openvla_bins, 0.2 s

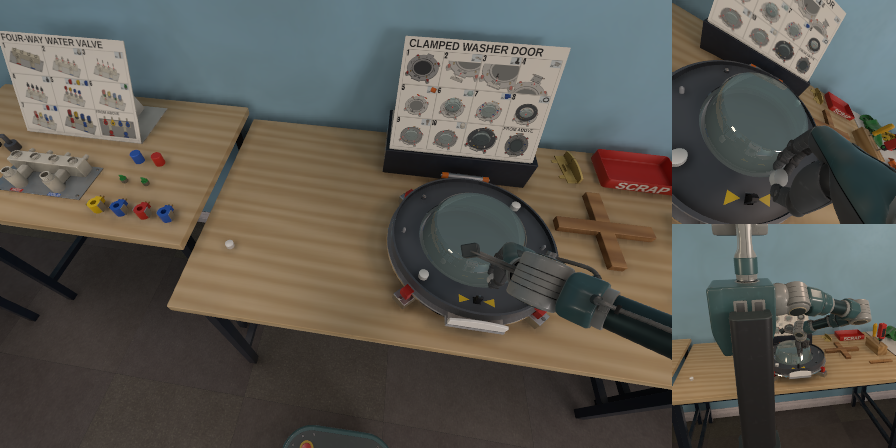R 337 112 704, 0 56 83, 50 -72 49, 15, tips 14 30 124, 24 59 126, 6 60 125, -10 42 56, -22 42 51. Base. Camera 1607, 0 -57 -82

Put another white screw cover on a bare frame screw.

169 133 135 129 148 156 1 128 128 128 128 128 128 128 128 128 128 128 128 128 128 128 128 128 128
